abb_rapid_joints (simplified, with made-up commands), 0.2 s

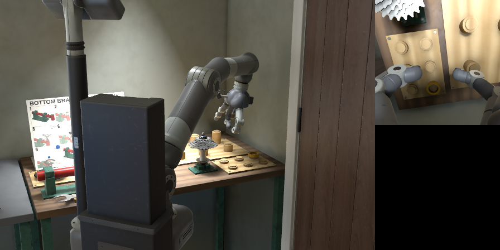R joints 12 44 8 51 -33 113 -77, 718 -45 132, -9 18 -98, 82 57 3, 49, tips 0 -37 159, 30 124 157, 0 35 162, -30 125 157. Torso joints 562. Base. Camera -1137 -600 683, 89 36 -26, 37 -93 -1
MoveAbsJ [11.8,43.8,8.5,50.6,-32.8,112.6,-77.4], v10, fine, tool0;
g_MoveTo 49.3;
Set_thumb [0.0,-37.4,159.4];
Set_index [30.3,124.4,157.2];
Set_middle [0.0,35.2,161.6];
Set_ring [-30.3,124.9,156.7];
Set_torso [562.0];
Set_base [0.0,0.0,0.0];

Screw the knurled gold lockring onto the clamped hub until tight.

MoveAbsJ [11.7,48.0,9.5,45.2,-39.3,114.6,-94.5], v200, fine, tool0;
g_MoveTo 49.5;
Set_thumb [0.0,-38.3,160.1];
Set_index [30.3,124.7,157.0];
Set_middle [0.0,35.4,161.6];
